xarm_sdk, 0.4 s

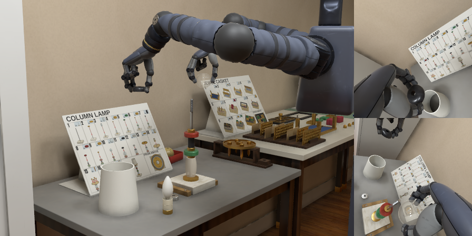R 457 83 394, -1 0 -100, 88 48 -1, 48, tips 15 15 124, 24 77 125, 6 77 125, -10 43 56, -22 41 51. L 547 364 387, 0 0 -100, -100 7 0, 36, tips 16 -21 124, 23 -72 126, 6 -72 125, -10 -43 56, -22 -42 51. Base. Camera -208 1562 560, 45 -87 -19, -89 -46 0
right.set_servo_cartesian([456.9, 82.9, 393.8, -179.7, -0.1, 118.7])
right.set_gripper_position(424)
right.move_thumb(15.0, 14.6, 124.4)
right.move_index(24.0, 77.4, 125.1)
right.move_middle(6.2, 77.5, 124.8)
right.move_ring(-9.9, 43.2, 55.7)
right.move_little(-21.7, 41.3, 51.0)
left.set_servo_cartesian([547.5, 364.0, 387.1, 180.0, 0.0, -93.8])
left.set_gripper_position(323)
left.move_thumb(15.5, -20.8, 124.2)
left.move_index(23.5, -72.2, 125.5)
left.move_middle(5.9, -72.4, 125.1)
left.move_ring(-10.0, -43.3, 56.0)
left.move_little(-21.8, -41.7, 51.0)
base.move(0.0, 0.0, 0.0)

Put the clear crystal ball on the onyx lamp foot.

right.set_servo_cartesian([484.0, 119.9, 377.2, -180.2, 0.0, 120.1])
right.set_gripper_position(292)
right.move_thumb(16.3, 36.4, 120.4)
right.move_index(22.7, 65.6, 123.2)
right.move_middle(6.0, 66.3, 121.9)
right.move_ring(-10.0, 42.7, 55.8)
right.move_little(-21.0, 40.4, 51.8)
left.set_servo_cartesian([547.3, 363.9, 387.4, 180.0, 0.0, -93.9])
left.set_gripper_position(193)
left.move_thumb(16.9, -38.8, 120.2)
left.move_index(22.5, -63.9, 123.6)
left.move_middle(5.9, -63.7, 122.4)
left.move_ring(-10.2, -42.6, 55.7)
left.move_little(-21.4, -41.5, 51.2)
base.move(0.0, -0.1, 0.0)
